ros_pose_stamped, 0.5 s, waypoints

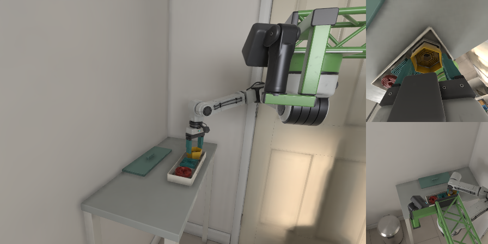R 717 -218 61, 0 0 -100, -50 -87 0, 72. Camera 509 640 434, 30 -92 -25, -95 -32 4
pose: {position: {x: 0.7171, y: -0.2178, z: 0.0608}, orientation: {x: -0.966, y: 0.258, z: 0.000, w: 0.002}}
gripper: {position: 0.0724}

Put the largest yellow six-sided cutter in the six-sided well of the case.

pose: {position: {x: 0.7172, y: -0.2184, z: 0.0341}, orientation: {x: -0.966, y: 0.259, z: 0.000, w: 0.002}}
gripper: {position: 0.0774}
